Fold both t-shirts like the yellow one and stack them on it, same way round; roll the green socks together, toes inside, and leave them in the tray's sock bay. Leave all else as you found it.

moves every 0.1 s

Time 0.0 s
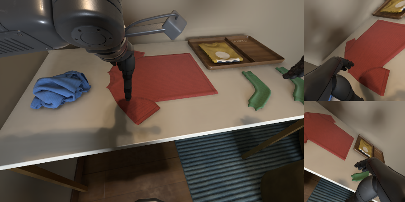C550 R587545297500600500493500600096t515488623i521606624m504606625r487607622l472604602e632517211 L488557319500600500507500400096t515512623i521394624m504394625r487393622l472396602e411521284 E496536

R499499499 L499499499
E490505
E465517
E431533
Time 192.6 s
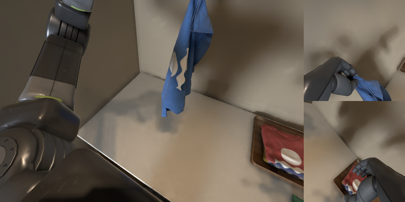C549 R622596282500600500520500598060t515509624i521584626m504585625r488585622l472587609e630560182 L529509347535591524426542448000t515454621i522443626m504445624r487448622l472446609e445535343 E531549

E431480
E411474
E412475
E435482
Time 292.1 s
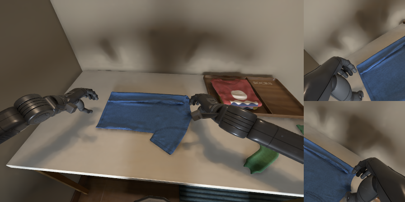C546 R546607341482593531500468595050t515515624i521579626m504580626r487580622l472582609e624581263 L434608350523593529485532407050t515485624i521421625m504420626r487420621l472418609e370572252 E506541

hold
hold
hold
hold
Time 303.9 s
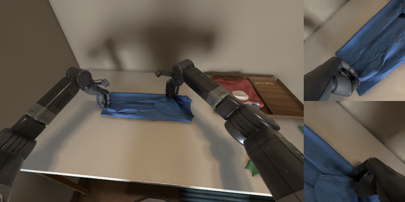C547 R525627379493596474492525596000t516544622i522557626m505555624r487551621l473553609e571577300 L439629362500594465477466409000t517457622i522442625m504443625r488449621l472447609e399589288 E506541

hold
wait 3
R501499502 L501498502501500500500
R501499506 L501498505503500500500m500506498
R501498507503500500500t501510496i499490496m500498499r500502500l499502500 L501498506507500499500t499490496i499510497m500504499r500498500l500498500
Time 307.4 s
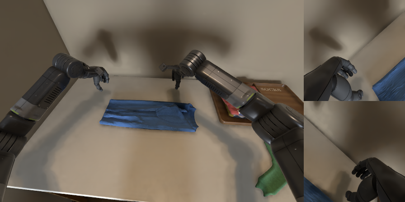C547 R532604383500599510494490599046t515517624i521577626m504577625r488578622l472580610e588573294 L439604380503599510478510403045t514483625i521423625m504423625r487422622l472420610e395584285 E506541

B550511501
B543510501
B533507501
B519504500
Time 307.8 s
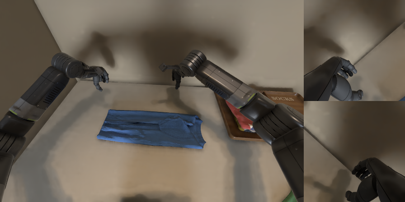C547 R532604382500600510494490599046t515517624i521577626m504577626r488578622l472580610e589572293 L440604379503599510478510403045t514483625i521423625m504423625r487422622l472420610e395584284 E506541

L501496495
hold
hold
hold
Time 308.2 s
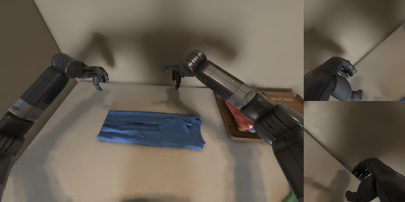C546 R532603383500599511494489599046t515517624i521577626m504577626r488578622l472580610e588573297 L439603380502599511478511403045t514483625i521423625m504423625r487422622l472420610e394584288 E506541

hold
hold
hold
hold
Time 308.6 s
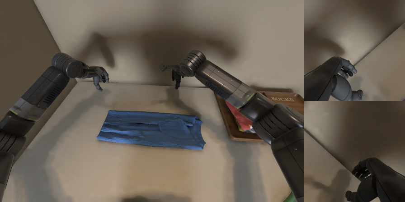C547 R532604383500599510494490599046t515517624i521577626m504577626r488578622l472580610e588573296 L439604380503599510478510403045t514483625i521423625m504423625r487422622l472420610e395584287 E506541

hold
hold
hold
R497497494500498500500 L502499498500503500500
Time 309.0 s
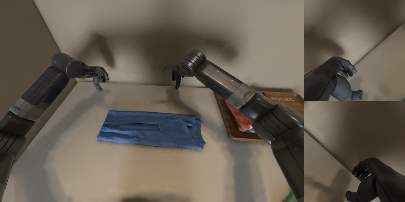C547 R532604383500599510494490599046t515517624i521577626m504577626r488578622l472580610e588573296 L439604380503599510478510403045t514483625i521423625m504423625r487422622l472420610e395584287 E506541

R493496488500495500500 L503498496500506500500
R491495485500494500500 L502498495500508500500
R490495484499494500500 L502498495500509500500
R489494484499493500500 L503499495500509500500
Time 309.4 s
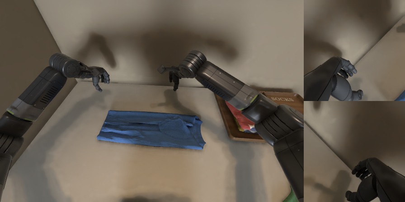C547 R528602377499600510486490599046t515517624i521577626m504577626r488578622l472580610e589573296 L440604378504599510467510406045t514483625i521423625m504423625r487422622l472420610e394584287 E506541

R489495483499492500500 L503499494500509500500
R488495483500492500500 L503500494500510500500
R488495482500492500500 L503500494500511500500
R486495482499492501500 L503500493500512500500
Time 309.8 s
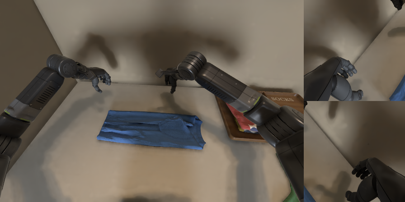C547 R523601371498600509475491596046t515517624i521577626m504577626r488578622l472580610e591573295 L441605376505599509454510412045t514483625i521423625m504423625r487422622l472420610e393584286 E506541

R486495481499492501500 L503500493501512500500
R484496481499491500500 L503501493501512500500
R484496481499491500500 L504502493500512500500
R483497481499490500500 L504502492500513500500
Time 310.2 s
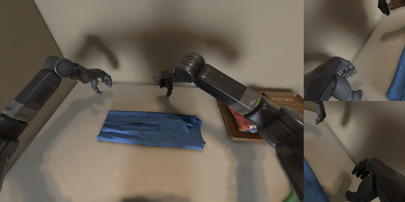C547 R516600363497600507464492593046t515517624i521577626m504577625r488578622l472580610e591574295 L442606374506599508440510421045t514483625i521423625m504423625r487422622l472420610e392584285 E506541

R483497481499490500500e498498501 L504501492500514500500
R482497481500490500500e497497502 L503502492500514500500
R481497481500490500500 L503502492500514500500
R480499482499490500500 L503503491500514500500
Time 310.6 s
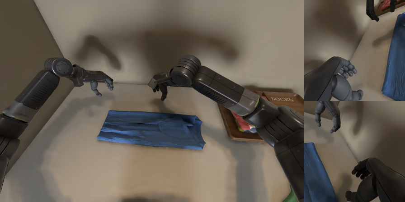C547 R509599356496600507451492587046t515517624i521577626m504577625r488578622l472580610e590574295 L443607371508599507425511434045t514483625i521423625m504423625r487422622l472420610e392584285 E506541

R479499482499489499500 L503502491500514500500
R478500482499489499500 L503503491500514500500
R477500481499488500500 L504503491500514500500
R477501482499488500500 L503504491500514500500
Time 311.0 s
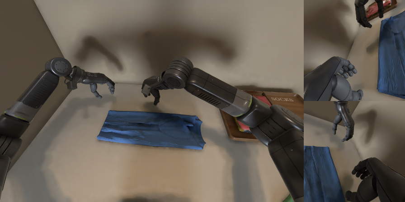C547 R500600349496600504438494578046t515517624i521577626m504577625r488578622l472580610e587574297 L445609367509599506414511450045t514483625i521423625m504423625r487422622l472420610e393585285 E506541

R476501482500488500500 L503504490500514500500
R475502482500489500500 L503505490500514499500
R474503482499488500500 L503506489500514499500
R474503482499488499500 L503507489500513499500
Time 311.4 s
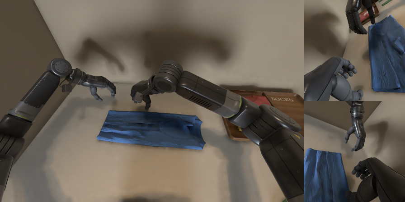C547 R489601342496600503426495567046t515517624i521577626m504577626r488578622l472580610e581575298 L445611364511599504406512468045t514483625i521423625m504423625r487422622l472420610e394586286 E506541

R474504483500488499500 L503508490500513499500
R474504484500489500500 L502509491500513499500
R474504485499489500500 L502509492500512499500
R474504485499489500500 L502509492500511499500
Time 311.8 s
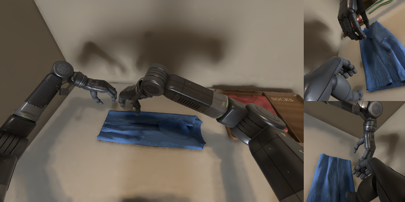C547 R478603336497600502416497554046t515517624i521577626m504577625r488578622l472580610e574576300 L446615360513599502402513484045t514483625i521423625m504423625r487422622l472420610e396587287 E506541

R474506486500489499500 L502510493500511500500
R475506486500489499500 L501511494500511500500
R475506487499489499500e479498503 L501511495501510500500
R476506488499490499500 L501512496500508500500
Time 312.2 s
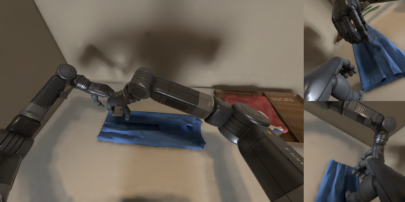C547 R468606331498600500409498541046t515517624i521577626m504577626r488578622l472580610e566576301 L446620358514599500401514499045t514483625i521423625m504423625r487422622l472420610e398588288 E506541

R476506489500491499500 L501514496500508500500
R477506490500492499500e481495502 L501517497500507500500
R478507491500492499500e482488504 L500519497500506500500
R478507492500492499500e481484504 L501513498500504500500
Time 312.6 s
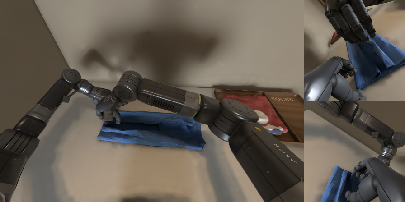C547 R458609328500600500405500530046t515517624i521577626m504577626r488578622l472580610e558573302 L446628357514599498401514508045t514483625i521423625m504423625r487422622l472420610e401590289 E506541

R478509492499492499500e478485503 L501505499
R477511492499492498500e475486501 L501499499
R477514493500492497500e472489499
R478515494500493497500e471496497
